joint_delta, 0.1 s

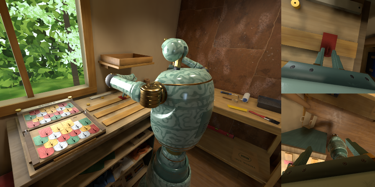R joints 153 91 -116 121 -136 149 -147, 337 -432 240, 0 1 -100, -86 -50 -1, 110. L joints 100 6 -102 80 -139 86 56, 588 -18 65, 44 1 -90, 0 -100 -1, 24. Torso joints 287. Base. Camera -266 687 567, 62 -68 -40, -72 -69 6

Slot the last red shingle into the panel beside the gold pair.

R500500500500499501499500 L486497494493489491511500 B500500500
